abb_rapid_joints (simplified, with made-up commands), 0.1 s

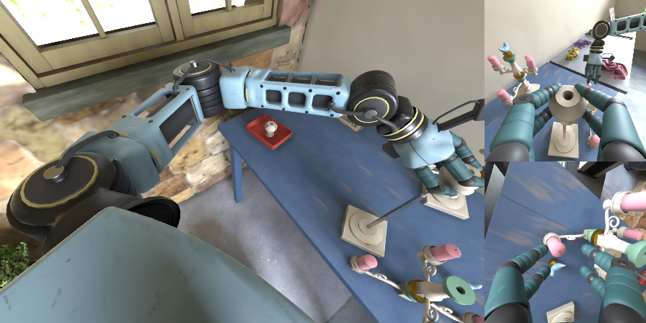R joints 91 85 -105 91 112 -78 -98, 411 -426 934, -6 36 -93, -15 92 37, 47, tips 19 -32 131, 19 31 131, -19 31 131, -19 -31 131. L joints 84 25 -80 100 -91 35 -93, 487 -152 1138, 21 -87 -45, -97 -23 0, 16, tips 19 20 130, 19 -12 132, -19 -20 130, -19 27 131. Torso joints 731. Base. Camera 111 43 1421, 46 36 -81, 61 -79 0
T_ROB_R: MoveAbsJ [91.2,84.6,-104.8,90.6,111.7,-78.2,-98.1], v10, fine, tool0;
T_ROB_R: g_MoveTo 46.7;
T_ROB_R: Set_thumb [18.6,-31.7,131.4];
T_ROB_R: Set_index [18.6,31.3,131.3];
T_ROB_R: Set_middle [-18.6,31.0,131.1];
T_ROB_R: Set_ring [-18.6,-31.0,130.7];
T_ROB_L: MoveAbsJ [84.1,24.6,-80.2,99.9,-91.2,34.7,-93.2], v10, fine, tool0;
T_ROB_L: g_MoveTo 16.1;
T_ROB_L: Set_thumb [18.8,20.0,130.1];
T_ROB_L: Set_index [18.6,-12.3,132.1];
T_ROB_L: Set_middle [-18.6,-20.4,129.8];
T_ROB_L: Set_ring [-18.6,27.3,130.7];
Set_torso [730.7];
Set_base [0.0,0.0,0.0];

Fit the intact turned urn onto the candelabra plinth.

T_ROB_R: g_MoveTo 47.0;
T_ROB_R: Set_thumb [18.7,-31.6,131.5];
T_ROB_R: Set_index [18.6,31.2,131.4];
T_ROB_R: Set_middle [-18.6,31.1,131.4];
T_ROB_R: Set_ring [-18.6,-31.5,130.7];
T_ROB_L: MoveAbsJ [83.3,24.4,-80.6,99.3,-91.4,34.1,-94.0], v40, fine, tool0;
T_ROB_L: g_MoveTo 1.1;
T_ROB_L: Set_thumb [18.8,6.4,125.1];
T_ROB_L: Set_index [18.6,14.5,118.2];
T_ROB_L: Set_middle [-18.6,0.5,120.8];
T_ROB_L: Set_ring [-18.6,1.5,121.8];
Set_base [0.0,-0.1,0.0];
